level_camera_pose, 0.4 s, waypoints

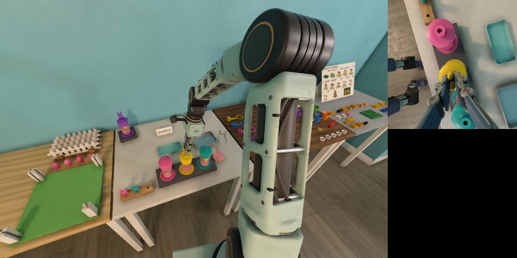R -35 555 480, -19 98 -6, -32 -1 95, 12. Base. Camera 739, 0 66 75, 100 0 0
R491639370481598494468499595012 B500500500

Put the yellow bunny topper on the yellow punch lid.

R491639370481598494468499595028
